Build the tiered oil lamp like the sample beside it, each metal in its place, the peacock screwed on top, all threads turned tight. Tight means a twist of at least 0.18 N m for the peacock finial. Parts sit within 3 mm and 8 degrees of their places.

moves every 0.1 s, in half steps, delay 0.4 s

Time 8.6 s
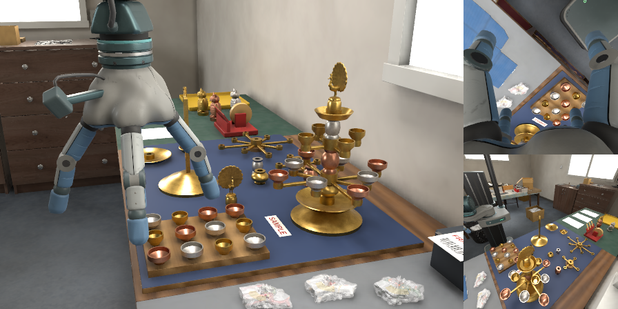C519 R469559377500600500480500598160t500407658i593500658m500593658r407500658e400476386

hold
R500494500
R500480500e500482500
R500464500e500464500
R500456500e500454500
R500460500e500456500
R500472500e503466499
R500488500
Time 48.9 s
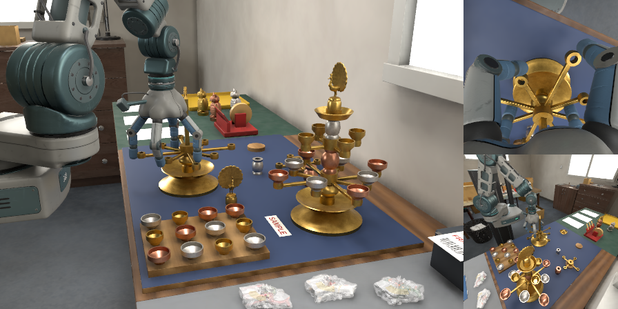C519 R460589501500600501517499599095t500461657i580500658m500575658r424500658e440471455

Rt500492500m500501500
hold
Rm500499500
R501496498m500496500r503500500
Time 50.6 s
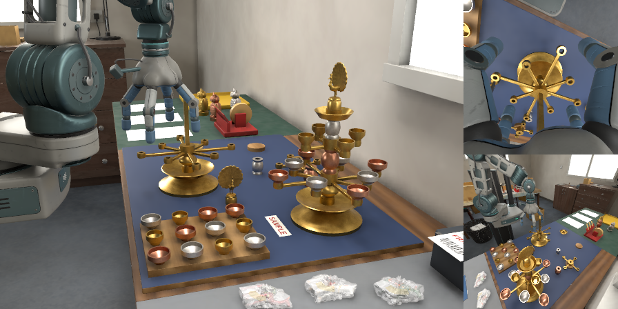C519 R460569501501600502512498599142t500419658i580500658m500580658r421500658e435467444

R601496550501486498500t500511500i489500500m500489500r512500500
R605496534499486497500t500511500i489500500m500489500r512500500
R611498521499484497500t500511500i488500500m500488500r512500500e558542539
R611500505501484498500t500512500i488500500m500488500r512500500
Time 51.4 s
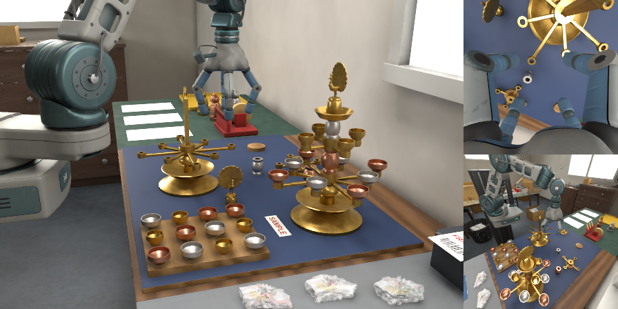C519 R500566523500600500491500600089t500447658i554500658m500555658r448500658e456479470

R603512459499488497500t500503500i494500500m500494500r504500500
R596530464501486498500t500504499i495500499m500495499r505500499
R584550468501486498500t500501500i497500500m500497500r501500500
R564570475499490497500i499500500
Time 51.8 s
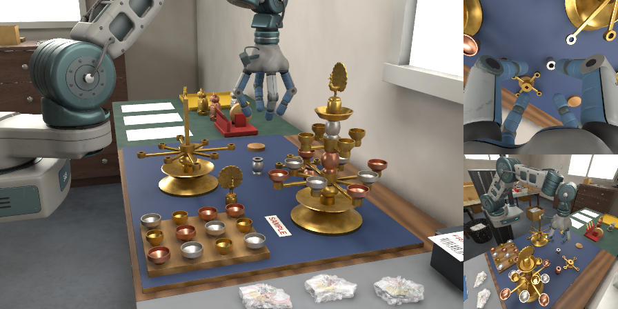C519 R523567519499600501480499598058t500463658i540500658m500540658r462500658e469487473

R541582485499492497500t500499500
R520574493499494497500
R507554500
R499528502
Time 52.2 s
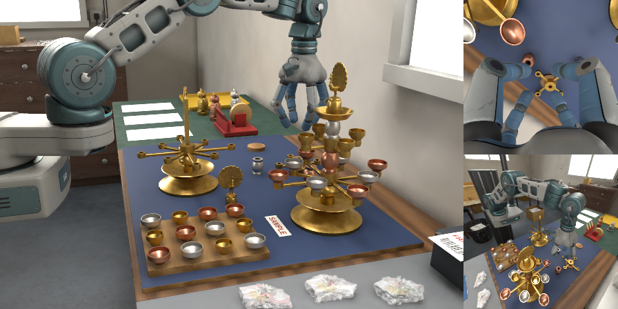C519 R543573511499600501470499596048t500467658i534500657m500534657r467500657e482499474

R497510501500500500500
hold
hold
hold
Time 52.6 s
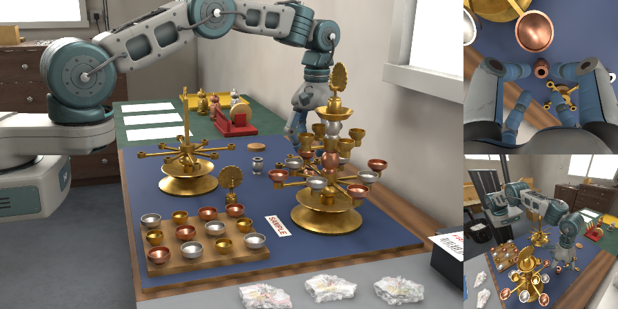C519 R549587509500600500466500594049t500466658i534500658m500534658r466500658e486508475

hold
R502512501
R502526501
R502536501
R502538501t500506500i494500500m500493500r506500500
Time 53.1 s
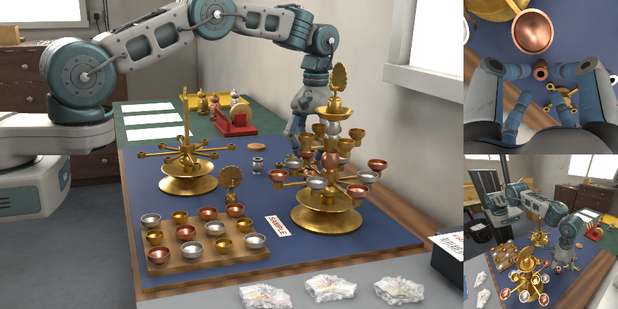C519 R548589509500600500466500594049t500466658i534500658m500534658r466500658e486508476

R501534503t500512500i488500500m500487500r512500500
R501526503t500512500i487500500m500487500r512500500
R500516500t500513500i487500500m500487500r513500500
Rt500502499i497500499m500497499r503500499
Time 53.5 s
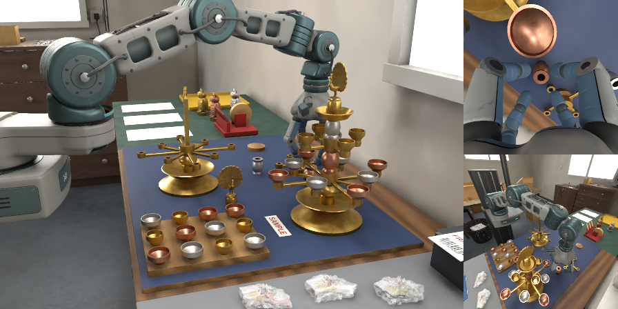C519 R549593509500600500466500594049t500466658i534500658m500534658r466500658e487511476

Rt500504497i494500496m500493496r506500497
Rt500507495i488500493m500487492r511500493
Rt500507497i490500495m500489494r509500495
R500486500m500490495r508500496
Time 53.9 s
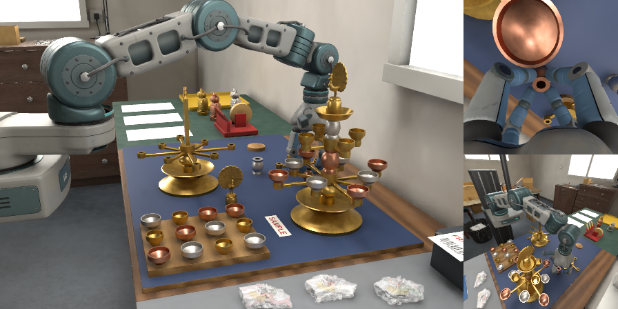C519 R549599510500600500466500594023t500479658i522500658m500521658r479500658e488514477

R500464500m500490496
R495436501m500489495r509500496e489472491
R484410500t500507497i489500495m500488495r510500496e482456487
R470398499t500508496i487500494m500486493r512500494
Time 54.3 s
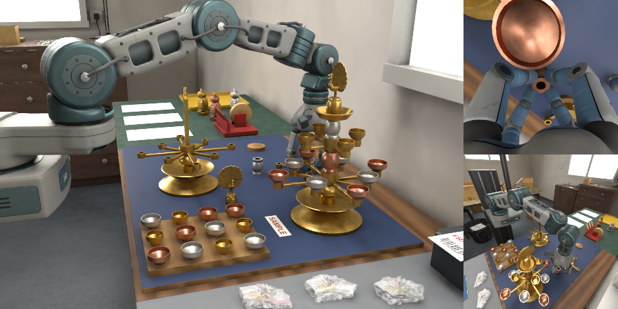C519 R549599509500600500466500594021t500480657i521500657m500520657r480500656e488514477

R456400500t500509496i486500494m500485493
R441408502
R432414502r512500494
R426416500
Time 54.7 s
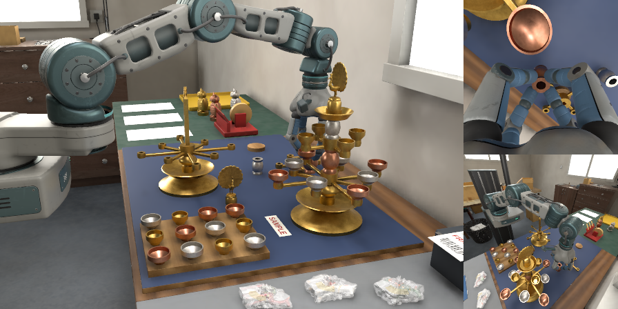C519 R548590510500600500466500594021t500480657i521500657m500520657r480500656e485508475

R426418500
R426420500
R423422501
R417428502
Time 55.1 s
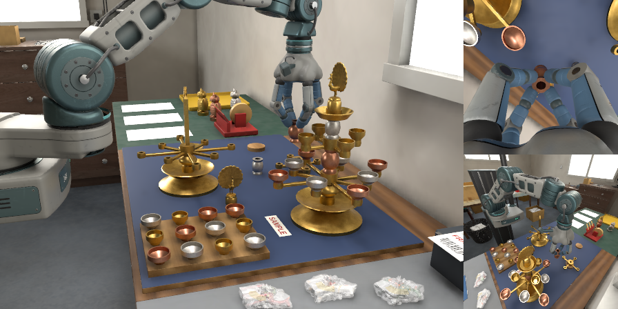C519 R536568510501600500466500594021t500480657i520500657m500520657r480500656e476492471

R411434501
R407444501
R402452500
R398462503
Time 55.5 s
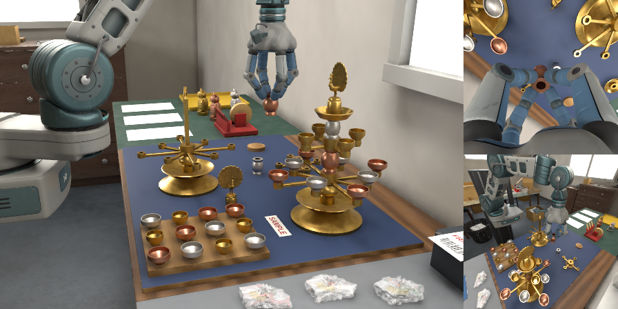C519 R521551510501600500466500594021t500480657i520500657m500520657r480500656e463480465

R394470503
R397476502
R404478501
R422484503
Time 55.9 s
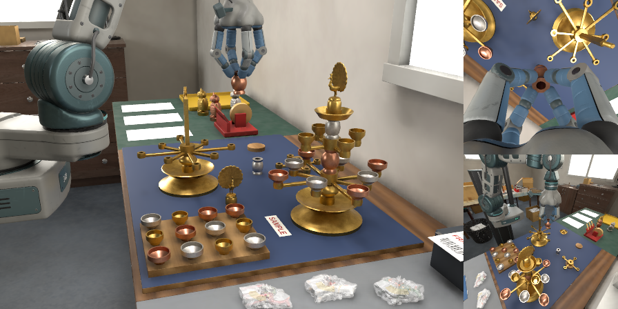C519 R504541510501600500466500594021t500480657i520500657m500520657r480500656e450472458

R447494504
R471500502
hold
hold
